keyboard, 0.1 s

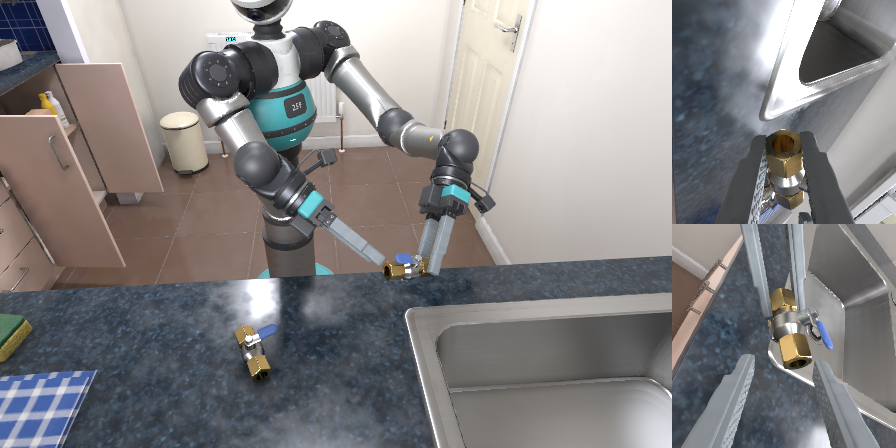R 49 432 480, 76 58 -27, 18 -60 -78, 48. L 143 464 485, -32 55 -77, 42 -65 -64, 26. Camera 523, -1 61 79, 100 2 0

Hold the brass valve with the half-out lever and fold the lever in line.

R> a1 w1 i3 e1 l1 L> d2 s1 k2 e3 l2 x26
